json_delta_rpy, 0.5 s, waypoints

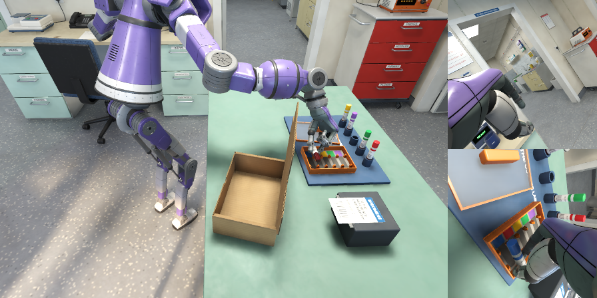R 84 -748 67, -69 -16 -70, 61 -65 -46, 4, tips 15 33 124, 16 60 125, 7 44 65, -10 42 57. L 487 348 243, 57 8 -82, -81 -12 -57, 16, tips 15 -25 124, 15 -68 125, 6 -43 75, -10 -40 66. Base. Camera -594 -955 626, 57 50 -65, 66 -75 0

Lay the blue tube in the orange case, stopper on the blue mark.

{"right": {"position": {"x": 1.3, "y": 0.0, "z": -32.7}, "rotation": {"roll": 0.0, "pitch": 0.0, "yaw": -0.1}, "grip": 0.02, "thumb": {"thumb_x": -0.1, "thumb_y": 0.3, "thumb_z": 0.2}, "index": {"index_x": 0.0, "index_y": -0.8, "index_z": -0.1}, "middle": {"middle_x": 0.0, "middle_y": 0.0, "middle_z": -0.2}, "ring": {"ring_x": 0.0, "ring_y": -0.1, "ring_z": 0.2}}, "left": {"position": {"x": 0.1, "y": -0.1, "z": -0.1}, "rotation": {"roll": -0.8, "pitch": 0.0, "yaw": -0.1}, "grip": 0.17, "thumb": {"thumb_x": -0.1, "thumb_y": 0.1, "thumb_z": 0.0}, "index": {"index_x": -0.6, "index_y": -0.3, "index_z": 0.1}, "middle": {"middle_x": -0.1, "middle_y": 0.1, "middle_z": 0.0}, "ring": {"ring_x": 0.0, "ring_y": 0.2, "ring_z": -0.9}}, "base": {"forward": -0.7, "left": -0.1, "turn_left": 0.0}}
